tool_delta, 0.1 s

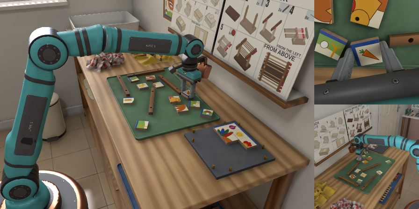R 140 610 1038, 0 100 0, -59 0 81, 48. Camera 646, 0 55 84, 100 0 0

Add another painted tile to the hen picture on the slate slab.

R504469483500500489498
